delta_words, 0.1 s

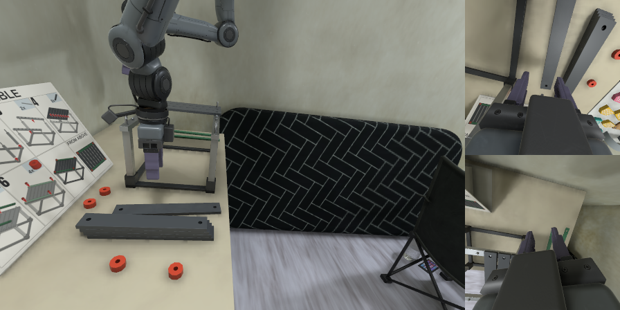R -422 79 907, -22 98 0, -43 -10 90, 36. L -167 267 470, 1 100 0, 17 0 -99, 54. Base. Camera 381, 5 40 91, 99 -12 0

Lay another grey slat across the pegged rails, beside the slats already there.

R right 0 L down 12 near 22 ccw 1
